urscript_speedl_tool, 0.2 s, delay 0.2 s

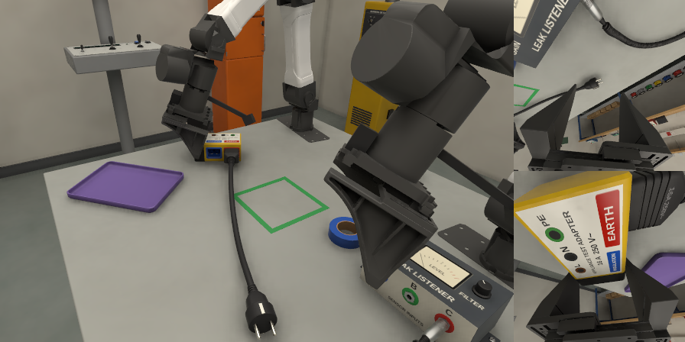R -132 356 730, -35 94 -1, 4 1 -100, 75. L 132 256 261, -46 88 -15, -30 -31 -90, 75. Camera 1232, 1 50 87, 100 -2 0

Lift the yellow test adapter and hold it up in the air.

speedl(in_tool([0.000, 0.000, 0.000, 0.00, 0.00, 0.00]), a=5) # right
rq_move(71) # right
speedl(in_tool([-0.140, -0.109, -0.166, 0.21, -0.14, -0.60]), a=5) # left
rq_move(85) # left
